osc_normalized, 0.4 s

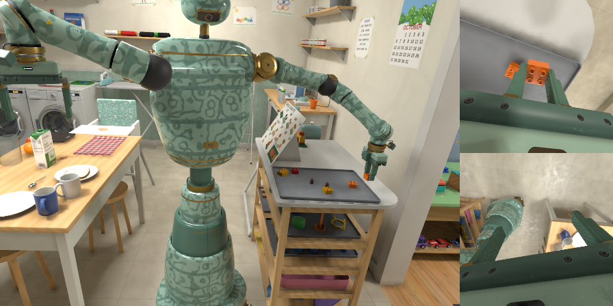R 336 -485 422, 0 0 -100, 0 -100 0, 110. L 283 682 82, -1 2 -100, 97 -25 -2, 31. Base. Camera 1113 -298 610, -86 34 -37, 34 94 5

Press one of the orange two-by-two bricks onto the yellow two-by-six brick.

[0.000, 0.000, 0.000, 0.000, 0.000, 0.000, -1.00, -0.303, 0.114, 0.213, 0.003, -0.014, 0.464, 0.98, 0.000, 0.000, 0.000]
